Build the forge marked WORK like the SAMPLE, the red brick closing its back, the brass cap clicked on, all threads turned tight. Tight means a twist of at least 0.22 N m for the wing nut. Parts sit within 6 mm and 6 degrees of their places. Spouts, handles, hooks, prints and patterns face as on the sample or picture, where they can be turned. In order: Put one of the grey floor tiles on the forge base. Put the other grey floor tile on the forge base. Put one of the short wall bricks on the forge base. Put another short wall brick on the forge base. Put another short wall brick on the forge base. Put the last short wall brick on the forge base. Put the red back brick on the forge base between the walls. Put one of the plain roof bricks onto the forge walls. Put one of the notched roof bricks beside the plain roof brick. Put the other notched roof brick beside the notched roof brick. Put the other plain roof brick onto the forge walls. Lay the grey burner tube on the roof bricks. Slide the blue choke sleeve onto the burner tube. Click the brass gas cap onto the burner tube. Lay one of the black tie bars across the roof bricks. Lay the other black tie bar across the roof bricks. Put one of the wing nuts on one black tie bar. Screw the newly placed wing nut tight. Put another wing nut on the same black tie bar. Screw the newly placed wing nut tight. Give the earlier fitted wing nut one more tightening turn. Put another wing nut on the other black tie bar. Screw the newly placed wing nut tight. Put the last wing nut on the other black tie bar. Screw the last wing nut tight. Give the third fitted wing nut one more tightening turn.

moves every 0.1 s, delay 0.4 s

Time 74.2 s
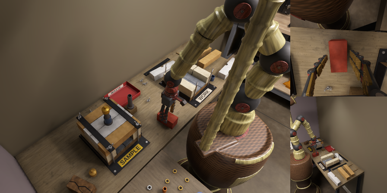C548 R534728425500600500438500422073e578564407

hold
R501498500500500500471
hold
hold
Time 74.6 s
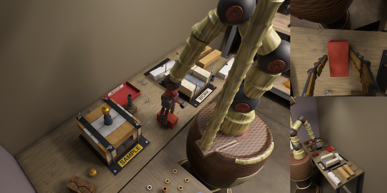C548 R535732425499600500438500422073e574567408

R501499499
hold
hold
hold
hold
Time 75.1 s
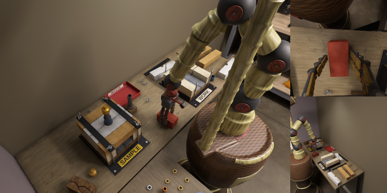C548 R535732425500600500438500422072e574567408

hold
hold
hold
hold
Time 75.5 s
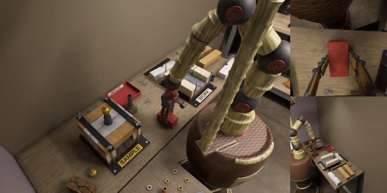C548 R535732425500600500438500422056e574567408

R501485500
R501470502500499500500
R505459515500494500500
R510457530500487500500
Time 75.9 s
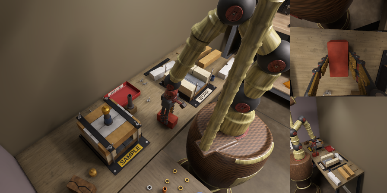C548 R535732425500600500438500422056e574567408

R513460548500479500500
R515465559501474500500
R516469564501472499500
R516470564502471499500
